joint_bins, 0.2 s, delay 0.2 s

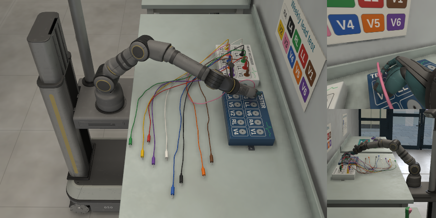R joints 9 36 -21 69 67 37 -7, 686 -131 919, 47 58 -66, 79 -62 1, 3, tips 15 28 91, 16 48 92, 5 38 53. Torso joints 358. Base. Camera 332 -1189 1917, -1 69 -72, 100 1 -1

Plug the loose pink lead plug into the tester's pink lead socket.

128 128 128 128 128 128 128 0 128 128 128 128 128 128 128 128 128 128 128 128 128
